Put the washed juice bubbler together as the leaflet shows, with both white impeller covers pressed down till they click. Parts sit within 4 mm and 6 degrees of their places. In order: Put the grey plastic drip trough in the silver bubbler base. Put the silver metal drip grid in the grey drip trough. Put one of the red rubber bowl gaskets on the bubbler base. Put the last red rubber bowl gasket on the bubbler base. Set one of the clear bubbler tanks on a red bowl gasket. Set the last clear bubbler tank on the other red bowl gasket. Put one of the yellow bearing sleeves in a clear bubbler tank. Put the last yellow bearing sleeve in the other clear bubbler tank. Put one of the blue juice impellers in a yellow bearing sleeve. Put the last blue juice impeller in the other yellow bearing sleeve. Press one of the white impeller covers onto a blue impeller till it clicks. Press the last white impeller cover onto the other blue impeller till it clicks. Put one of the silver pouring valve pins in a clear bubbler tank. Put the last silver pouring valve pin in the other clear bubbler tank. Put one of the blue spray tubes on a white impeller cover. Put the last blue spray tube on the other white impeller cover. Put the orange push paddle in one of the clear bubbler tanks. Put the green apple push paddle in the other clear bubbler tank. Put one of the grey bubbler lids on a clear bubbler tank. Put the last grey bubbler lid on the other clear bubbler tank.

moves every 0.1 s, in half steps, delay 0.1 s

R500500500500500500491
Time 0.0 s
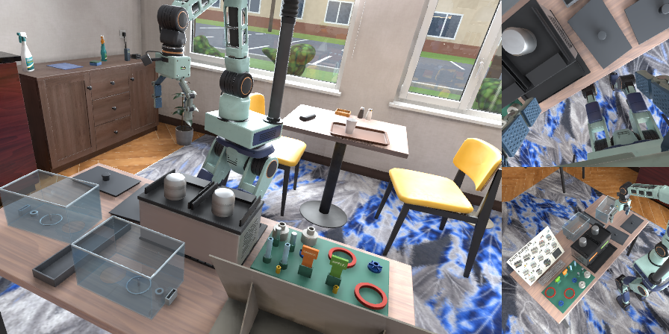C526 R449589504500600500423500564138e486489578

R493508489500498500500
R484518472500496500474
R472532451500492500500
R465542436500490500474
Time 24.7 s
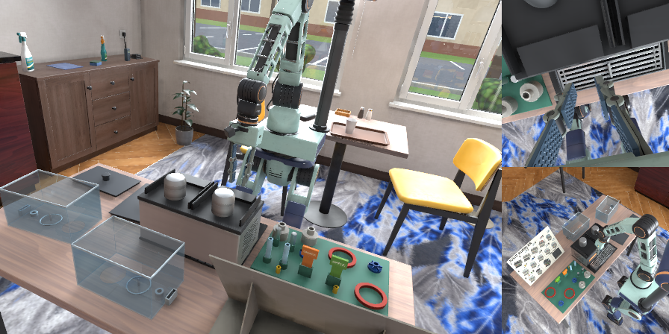C526 R511626482496600492407499538035e541492542

R583472441503500499500
R586488438503500499508
R589498437
R588506439501500498508
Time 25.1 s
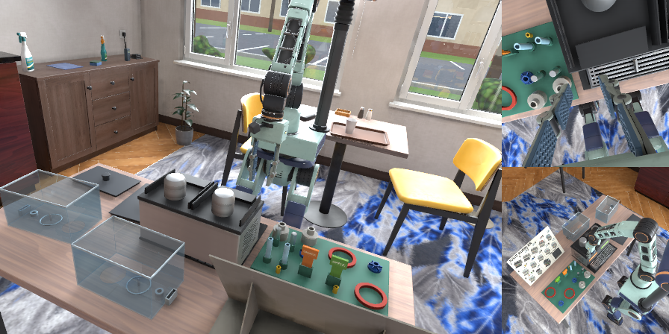C526 R529620469496600494407499538049e546493537

R590512437501500498500
R588516439501500498509
R586518438501500498500
R585522440501500498509e539534446
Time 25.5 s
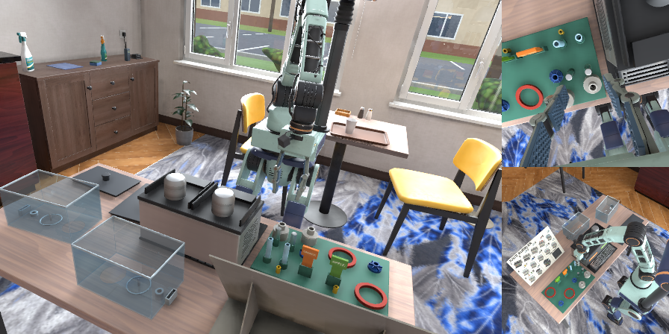C526 R548623456497600495407499538064e553499526

R585524440501500498500e541538446
R585524440501500498508e539542447
R586524438e539546447
R585526440501498498508e540550450
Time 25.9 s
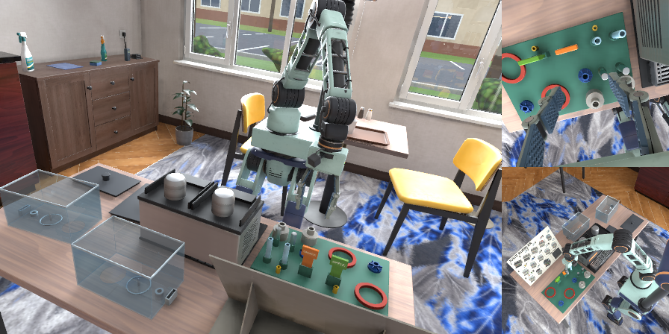C526 R567628442498600497408499538077e562508514

R585526442
R586526438501500498509
R585524440
R583526441501500498510
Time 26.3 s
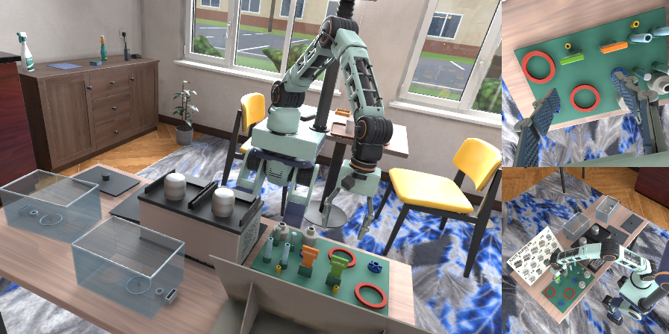C526 R586634429498600499407499538092e571522503

R582528443
R574542449499500497505
R558562458499500497500
R537578470
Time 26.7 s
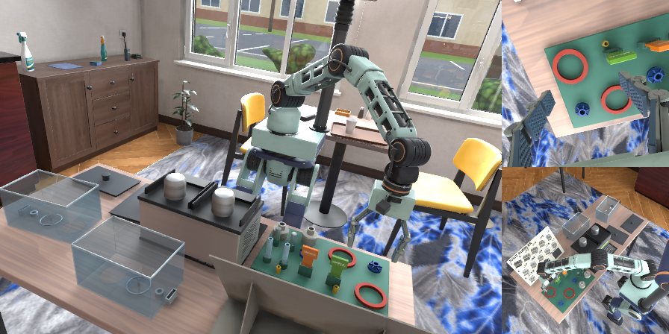C526 R602642418499600500408499538102e579541494

R518584485
R504576495
R499558497
R499536497
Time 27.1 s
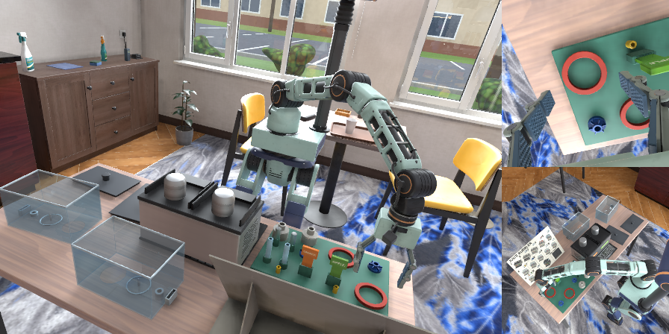C526 R606659415499600500407499538103e580552490

R500516500
hold
hold
hold
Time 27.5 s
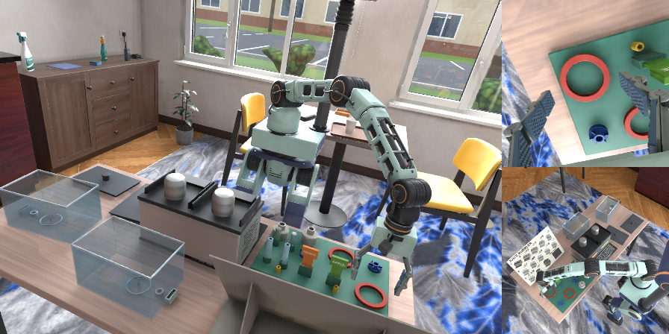C526 R606662415499600500407500538103e580553490

R499514497
R499530497
R499538497
R501534498
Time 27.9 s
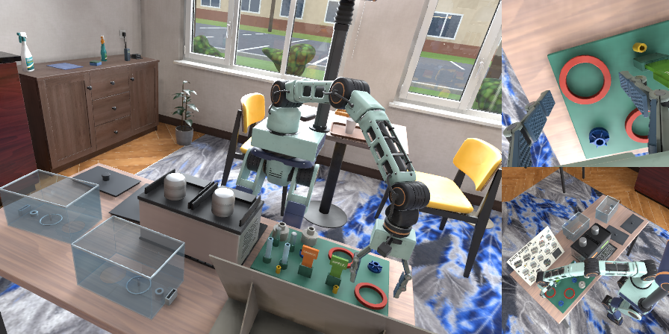C526 R606666414499600500407500538102e581557488

R500526500501498498500
R500518500
R500510500500500500500
hold
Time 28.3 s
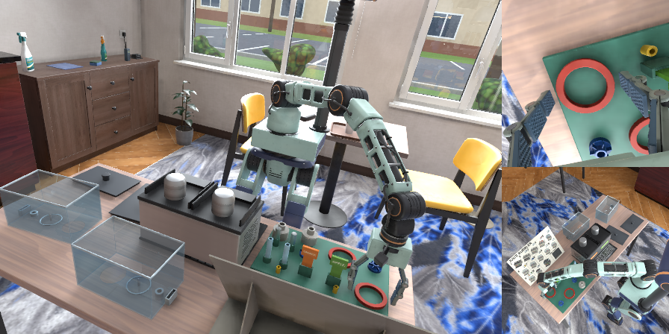C526 R606671414500600500407500537102e580560488

hold
R500500500500500500482
R500500500
hold
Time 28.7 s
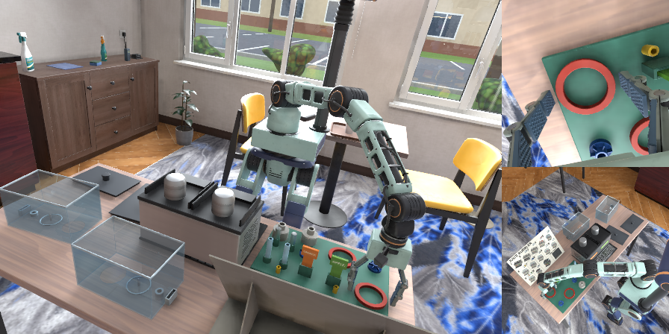C526 R606671414500600500407500537095e580560488

hold
R500500500500500500497
hold
hold
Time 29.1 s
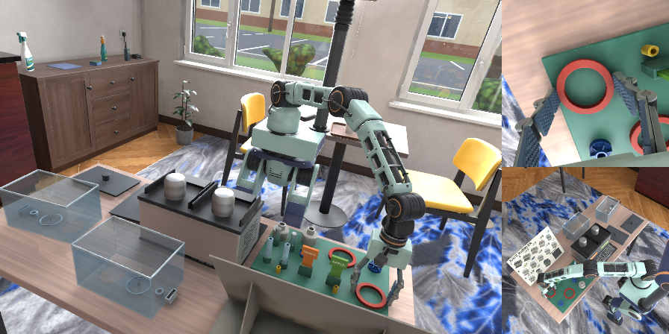C526 R606671414500600500407500537083e580560488

hold
R500480500
R500456500
R500428500
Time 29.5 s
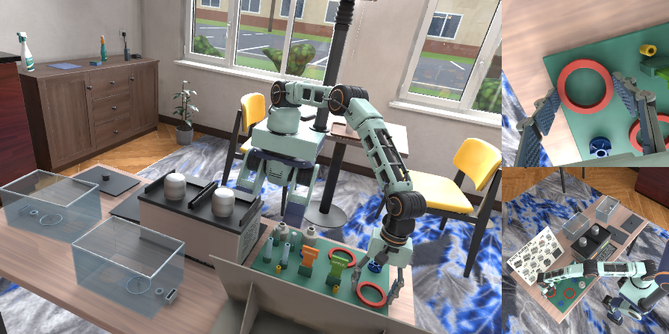C526 R606667414500600500407500537082e580557488

R499414502
R496400501
R484398505
R458410513
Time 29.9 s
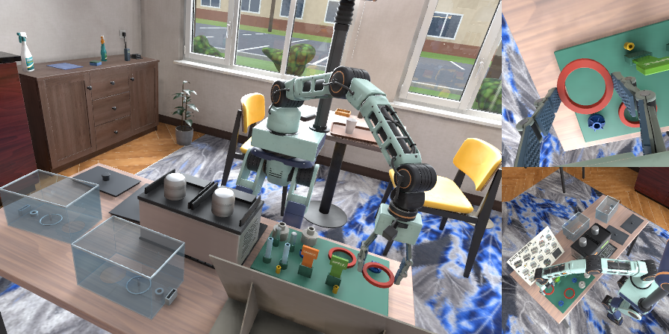C526 R604646415500600500407500537082e578543492

R434428520
R414444524
R405460527
R402468529
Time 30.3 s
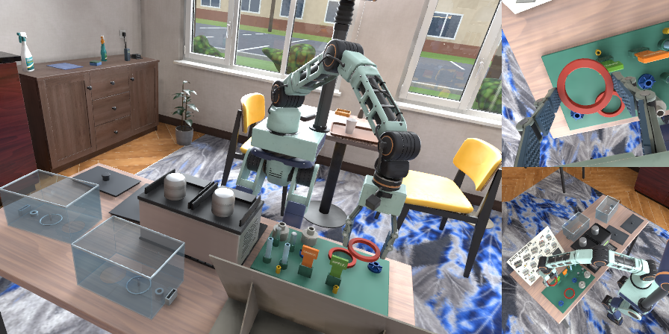C526 R587633420500600500407500537082e569527498

R405468527
R402468529
R400468528
R401468530
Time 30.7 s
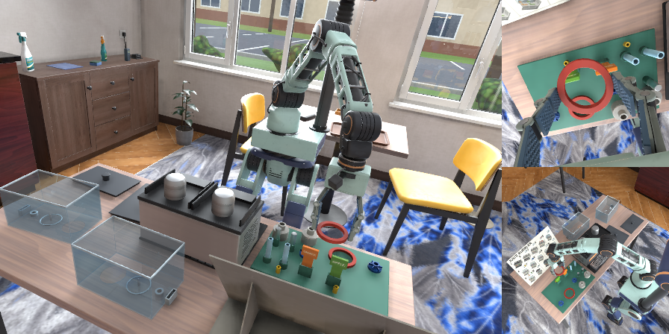C526 R566626426500600499407500537082e559516504

R404466529
R400466528
R402468529
R399468530
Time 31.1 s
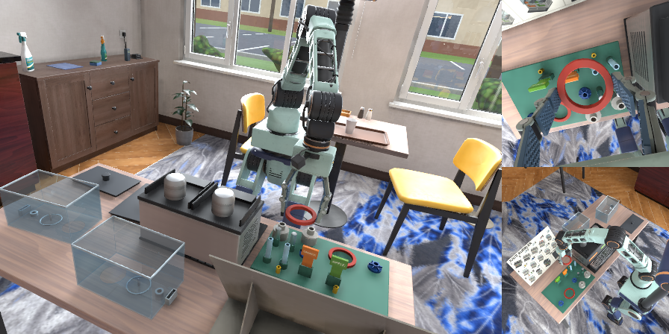C526 R544619432500600500407500537082e549509511

R404468529
R400470528
R402474529
R399478530
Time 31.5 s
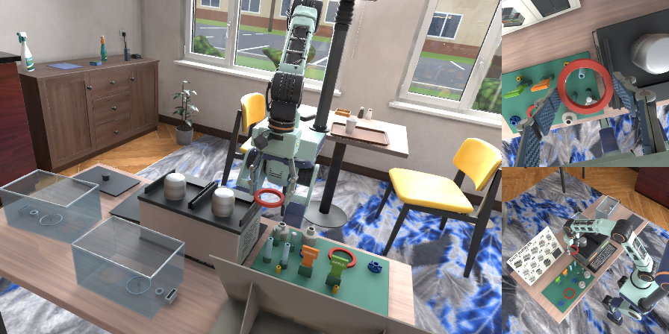C526 R522613439500600500407500537082e541505516

R399484530
R402490529
R411496525
R439510518
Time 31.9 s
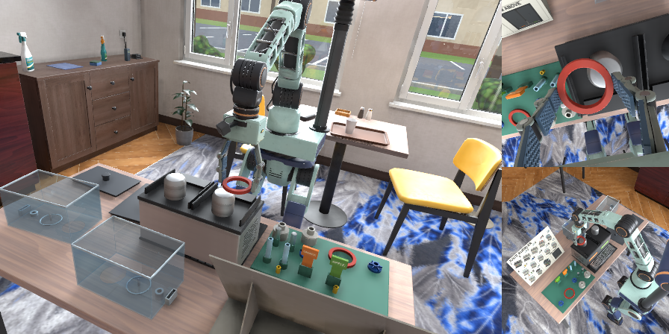C526 R501610445500600500407500537082e533505519

R470524509
R491520501
hold
hold
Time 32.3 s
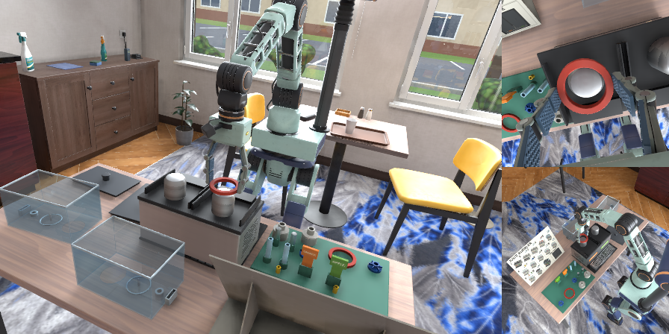C526 R497614446500600500407500537082e531506518

hold
R501512503
R501522504e507502492
R501524503e505504491
R500522500
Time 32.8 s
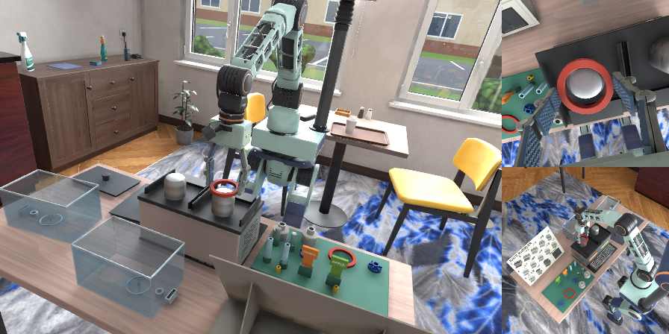C526 R497617447500600500407500537082e532506516

R498526499
R500532500
R502538501
R500548500
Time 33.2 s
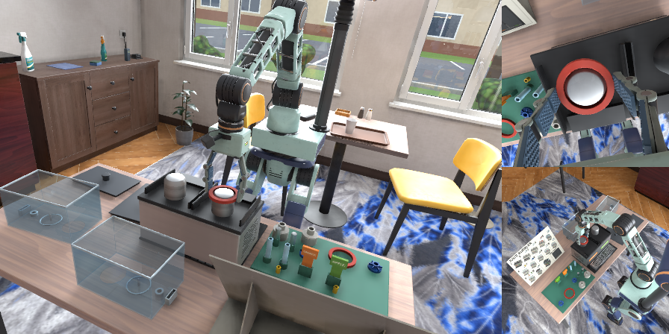C526 R497622446499600500407500537085e531508514

R500546500500500500500
R500536500
R500526500497500501507
R500522500500500500500
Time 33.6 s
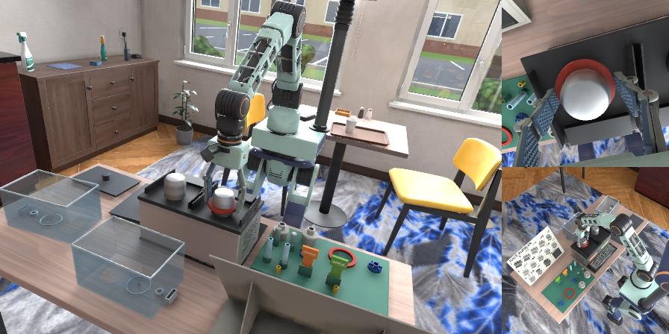C526 R497631446500600500407500537086e530511511

hold
R500502500
hold
hold
R500500500
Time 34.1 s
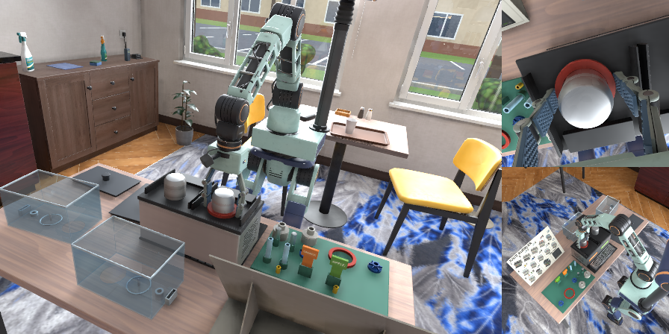C526 R497633446500600500407500537087e529512510

hold
hold
R500500500500500500512
hold
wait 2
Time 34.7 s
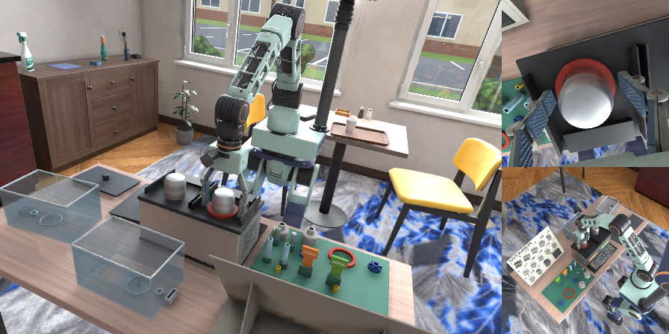C526 R497633446500600500407500537099e529512510

R500488500
R500464500
R500438500
R502418501
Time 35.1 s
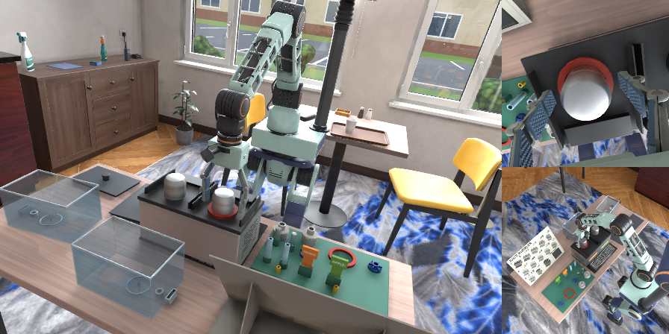C526 R498626446500600500407500537099e530509513

R516416501
R543434504
R571462503
R592488503
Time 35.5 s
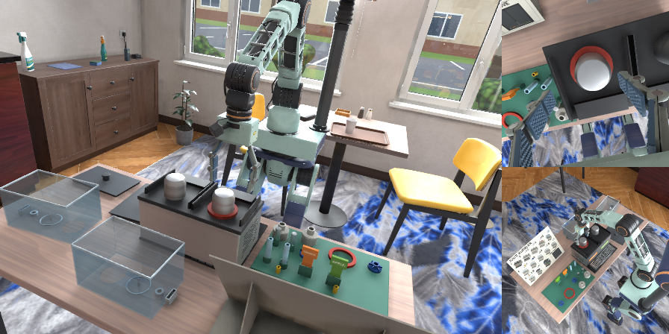C526 R506612447499600499407500537099e536503520

R602506504
R603518507
R599530506
R597540505
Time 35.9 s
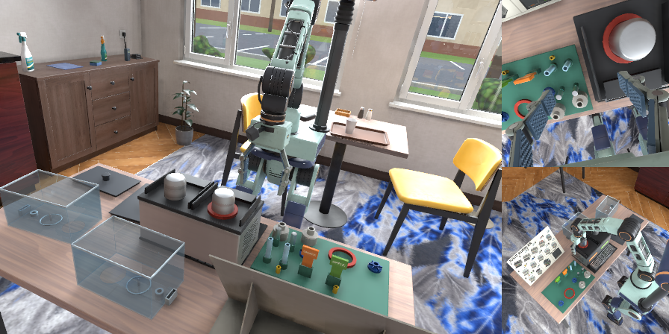C526 R528615448499600500407499537099e544501523

R596548504
R592554503
R589556504
R589558504
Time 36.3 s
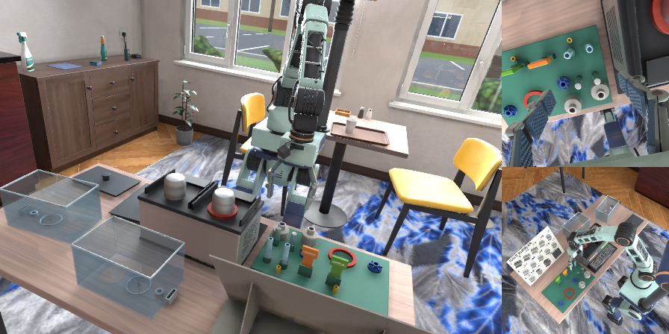C526 R549627449499600500407499537099e551503519

R585556503498502499503
R585558505
R587558504
R587558504
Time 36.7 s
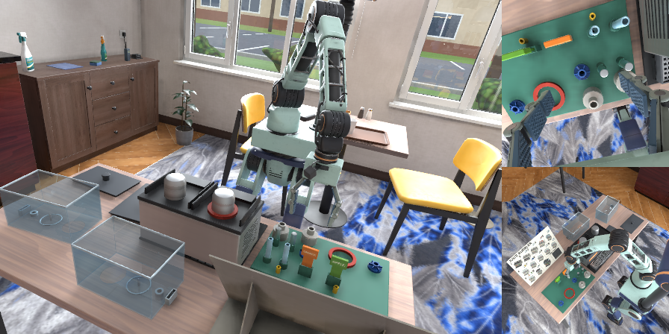C526 R567640450499600500408499538102e560509513

R587558504
R587558504
R583556502
R578552505
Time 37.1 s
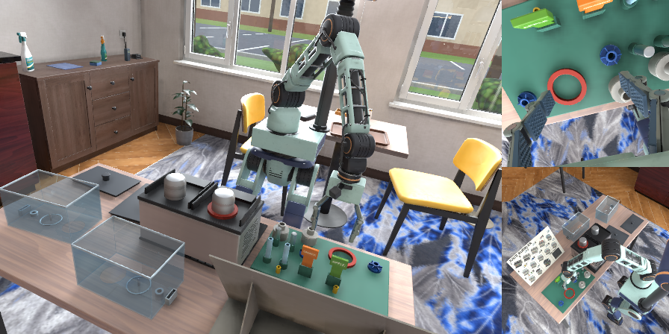C526 R586652451499600500408499538102e571517507

R562548504
R535544503
R513532500
R503514499
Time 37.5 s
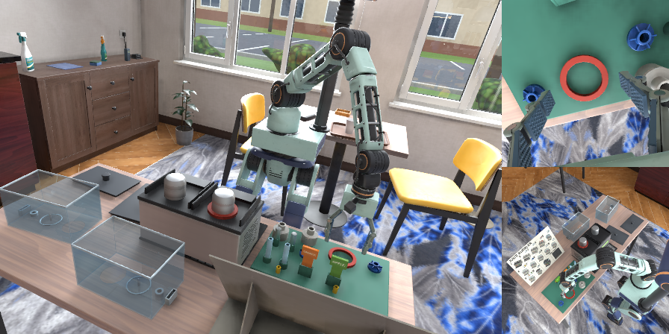C526 R595662452499600500408499538102e577523504

hold
hold
hold
R500514500
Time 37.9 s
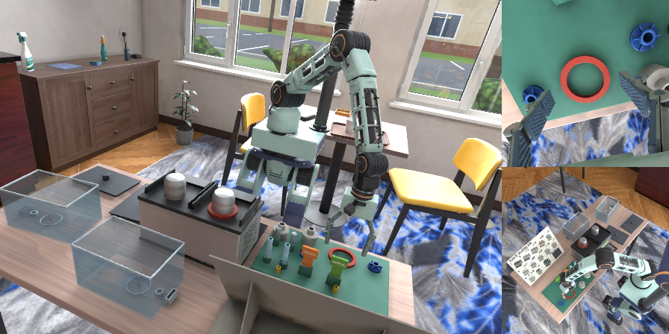C526 R595662451500600500408500538102e577524504

R500530500
R500536500
R500532500
R500526500501500498500
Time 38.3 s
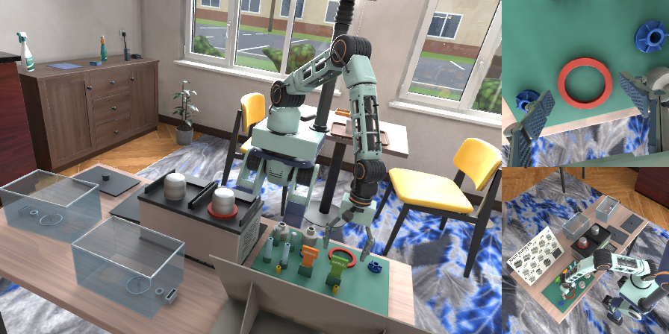C526 R595669451500600500408500538102e578528501

R500520500
R500510500
R502502501
R501500503500500500482
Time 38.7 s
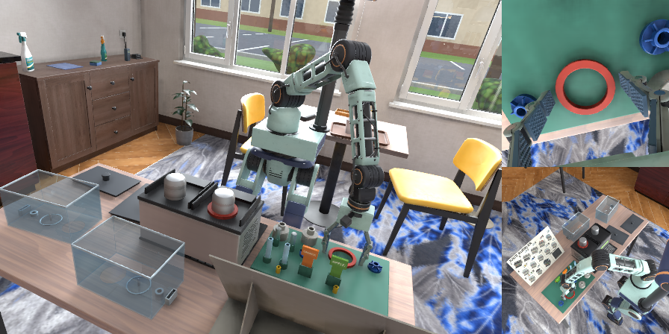C526 R595671451500600500408500538102e578530500

hold
R500500500
hold
hold
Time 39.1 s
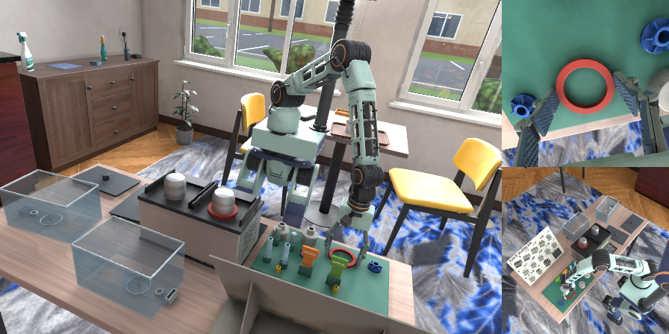C526 R595671452500600500408500538085e578530500

R498502499499500502497
hold
hold
R500502500
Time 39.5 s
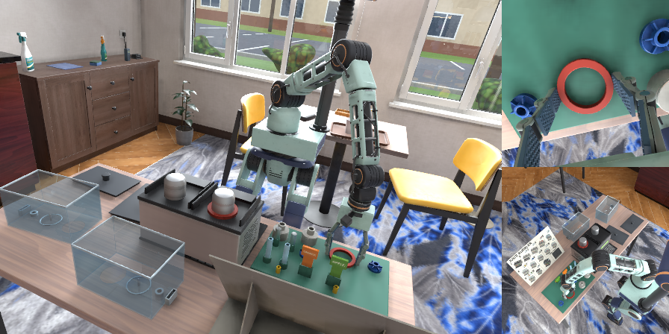C526 R595671452500600500408500538082e578530500

R500498500
R498478499
R494456500
R480438502
R461432504
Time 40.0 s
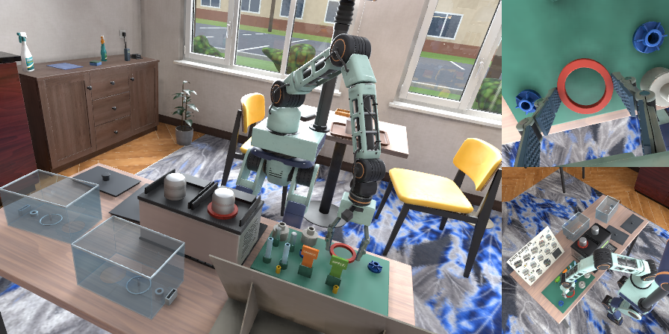C526 R593663452500600500408500538082e576524503

R437430506
R418432504
R414434505
R413436507
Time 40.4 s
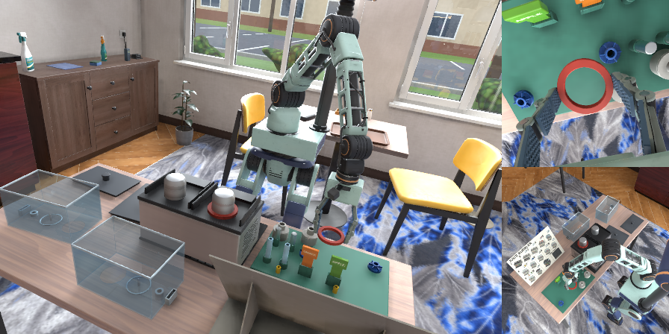C526 R577648453500600499408500538082e565512510

R415436508
R415436508
R413434507502500501500
R414436505
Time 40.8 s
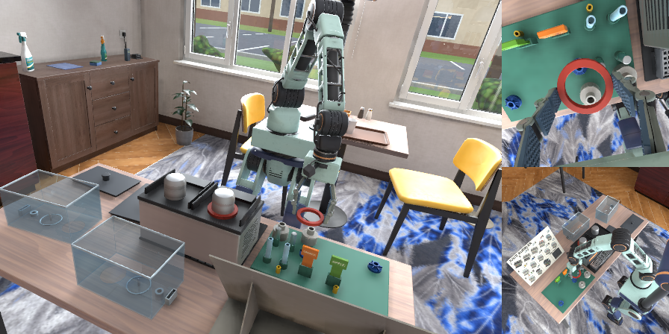C526 R559634455500600499408500538082e555503519

R412436504
R410438506
R409444508
R405448506
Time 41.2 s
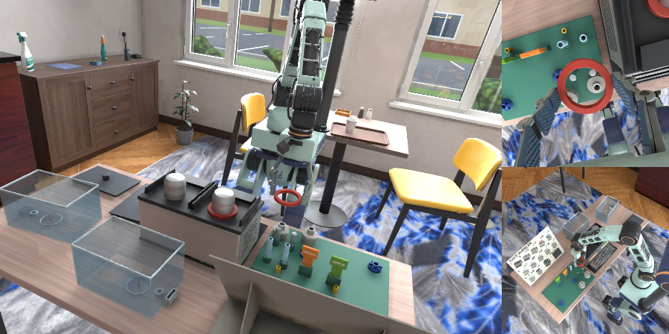C526 R539620456500600500407500538082e547498527

R403456506
R401464507
R398472508
R396480508
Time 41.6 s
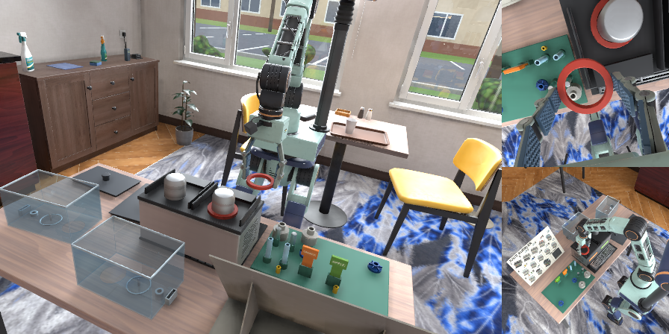C526 R517612458500600500407500538082e540497530

R392490506
R392496508e470512484
R394498509
R392498506
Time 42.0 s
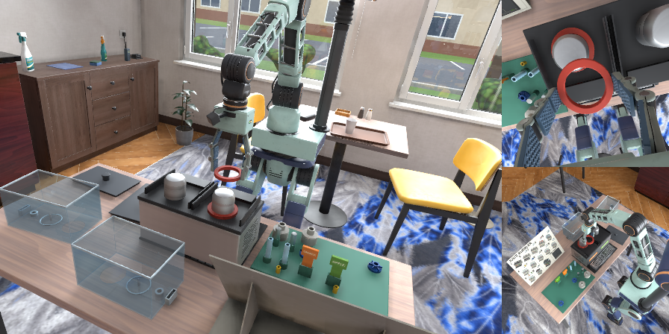C526 R493610459500600500407500538082e532500527

R390498508
R392498508
R396498508
R409502508
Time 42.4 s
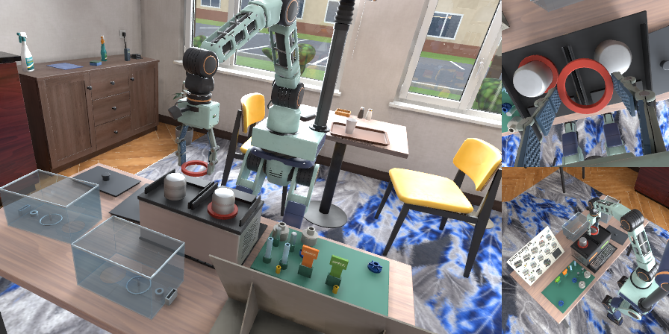C526 R470610461500600500407500538082e521505523

R439514505
R465524503
R489518501
R496506499
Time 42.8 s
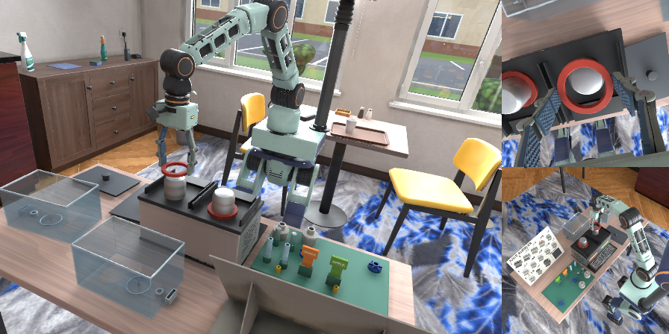C526 R461613462500600500407500538082e516509520

R500500500
hold
R500502500
R500512500
R500524500
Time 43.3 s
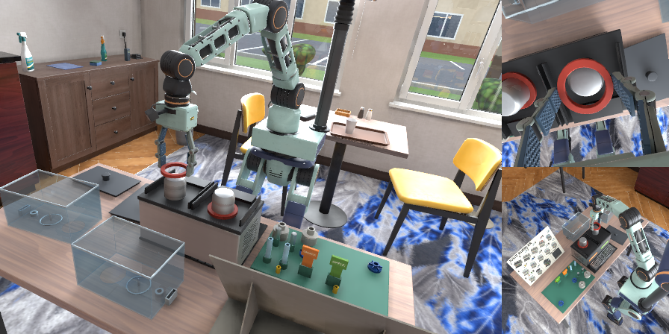C526 R460614462500600500408500538082e516509520

R500526500
R500524500
R500526500
R500532500
